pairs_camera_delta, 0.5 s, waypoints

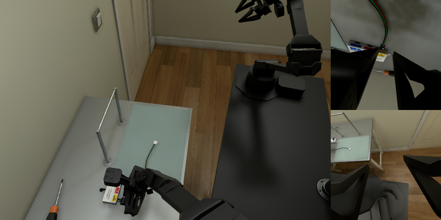R 296 -375 1032, -70 46 55, -2 -78 62, 66. L -139 298 871, -51 54 67, -11 73 -67, 27. Camera 893, 0 -65 -76

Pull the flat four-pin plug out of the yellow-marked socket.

R: position x=+0 y=+0 z=+0 | L: position x=-18 y=+11 z=+23 rotation rx=+1.9 ry=+1.2 rz=+3.4 grip=-3
